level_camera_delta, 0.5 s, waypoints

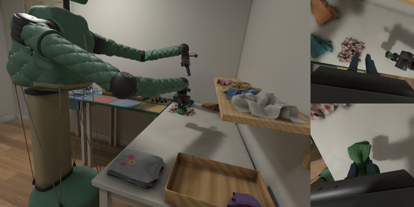R 216 335 1141, 13 96 25, 88 0 -48, 20. L 289 89 1382, 32 94 -11, -32 -1 -95, 20. Base. Camera 1213, 2 25 97, 100 -8 0

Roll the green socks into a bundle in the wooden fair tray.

R492497468501511499503 L502487485 B500500499
